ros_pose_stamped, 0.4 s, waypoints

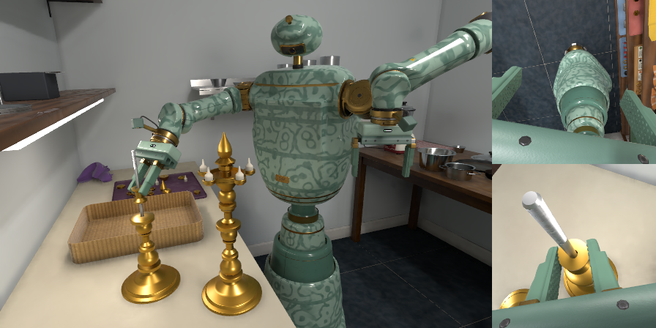R 669 -54 268, 69 13 -71, 17 -98 -1, 29. L 257 365 284, -1 -1 -100, 57 -82 0, 110. Base. Camera 1003 593 523, -71 -64 -28, -66 75 -3
right_pose: {position: {x: 0.6688, y: -0.0545, z: 0.2679}, orientation: {x: -0.921, y: -0.078, z: -0.380, w: 0.037}}
right_gripper: {position: 0.0292}
left_pose: {position: {x: 0.2565, y: 0.3647, z: 0.2838}, orientation: {x: 0.954, y: 0.300, z: -0.006, w: 0.001}}
left_gripper: {position: 0.1100}
base: {forward: 0.0000, left: 0.0000, turn_left: 0.000}

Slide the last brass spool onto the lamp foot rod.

right_pose: {position: {x: 0.6688, y: -0.0547, z: 0.2324}, orientation: {x: -0.920, y: -0.080, z: -0.382, w: 0.033}}
right_gripper: {position: 0.0190}
left_pose: {position: {x: 0.2563, y: 0.3650, z: 0.2838}, orientation: {x: 0.954, y: 0.299, z: 0.000, w: 0.000}}
base: {forward: 0.0002, left: -0.0001, turn_left: 0.000}
